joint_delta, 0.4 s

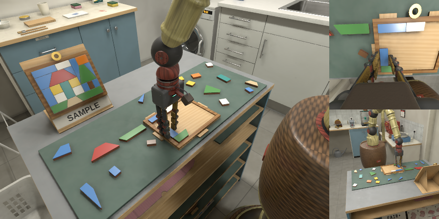R joints -15 15 39 100 0 25 27, 501 125 44, 0 0 -100, -20 -98 0, 32. Torso joints 254. Camera 205 543 545, 46 -62 -63, -82 -57 -4

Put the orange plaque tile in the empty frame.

R503488494506499513497520
